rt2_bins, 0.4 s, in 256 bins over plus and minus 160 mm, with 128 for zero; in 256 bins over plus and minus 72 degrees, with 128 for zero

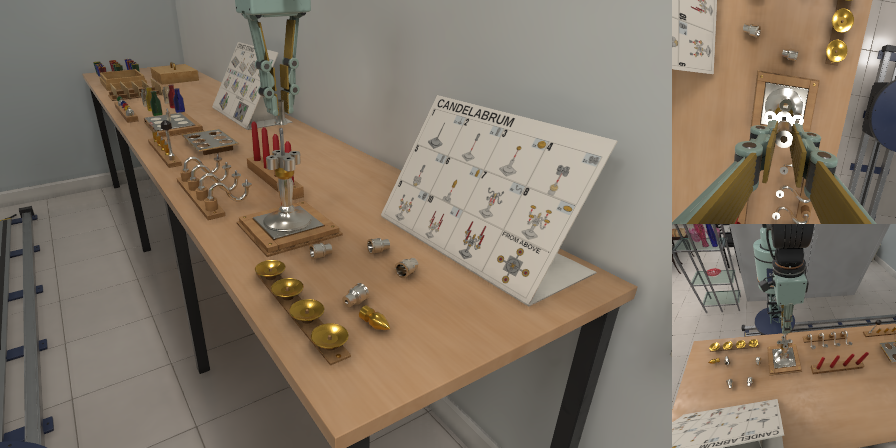R 800 -13 287, 0 0 -100, -100 -2 0, 19. Base. Camera 412 -921 507, 44 78 -45, 87 -50 -2

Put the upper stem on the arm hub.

0 128 129 122 128 127 128 254 128 128 128
